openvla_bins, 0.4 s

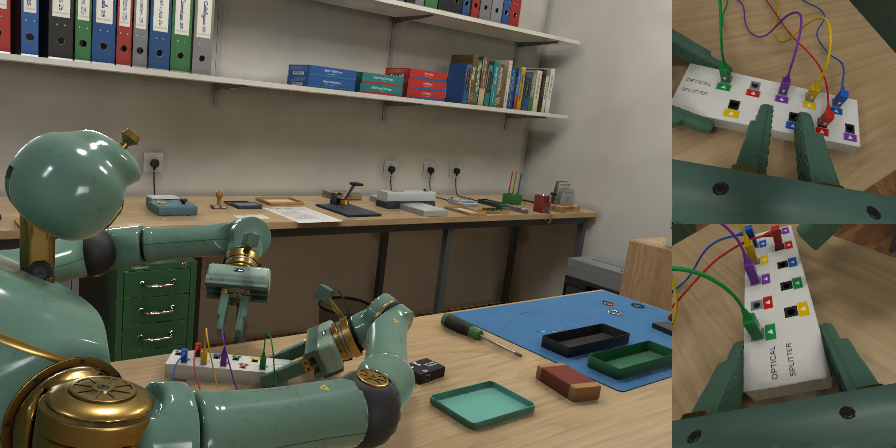R -107 243 1066, -92 40 8, 0 -20 98, 60. L -181 177 1096, -5 72 -69, -100 -9 -2, 20. Camera 464, 10 -98 -19

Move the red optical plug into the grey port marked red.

128 128 128 128 128 128 116 98 126 131 128 128 128 47
